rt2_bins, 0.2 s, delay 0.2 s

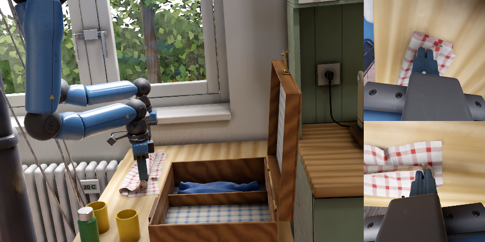R 295 -141 59, 0 0 -100, -29 -96 0, 3. L 436 172 59, 0 0 -100, 90 -44 0, 2. Base. Camera -165 -1516 659, 39 87 -28, 90 -43 -10

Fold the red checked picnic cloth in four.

0 121 133 137 128 128 135 243 127 128 140 128 128 125 255 128 128 128
